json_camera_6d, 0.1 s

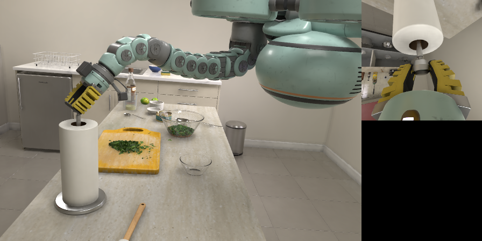R -278 -40 793, -60 77 -20, 60 28 -75, 29. Camera 504, 7 -95 -29
{"arm": {"position": [-0.278, -0.040, 0.793], "rotation": [0.522, 0.574, 0.632, 0.603, 0.275, -0.748], "gripper": 0.029}}

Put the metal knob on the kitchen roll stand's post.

{"arm": {"position": [-0.277, -0.040, 0.795], "rotation": [0.498, 0.563, 0.659, 0.644, 0.268, -0.716], "gripper": 0.002}}
